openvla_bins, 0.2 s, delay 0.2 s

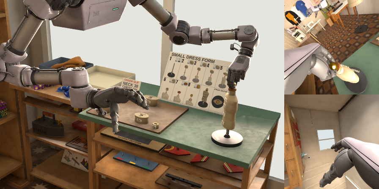R -37 68 1139, 41 62 -67, 76 -64 -13, 96, tips 15 -12 123, 26 105 124, 5 106 125, -16 106 122, -40 102 103. L 416 -45 1737, -2 93 37, 60 -28 74, 19, tips 14 -28 124, 22 -64 126, 5 -60 124, -12 -43 56, -28 -40 51. Base. Camera 896, 2 -93 -38

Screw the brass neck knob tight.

128 128 128 128 128 128 255 128 128 128 128 128 128 128 128 128 128 128 128 128 128 128 128 128 128 128 128 128 59 128 129 128 128 127 128 128 127 128 128 128 128 128 128 128 128 128 128
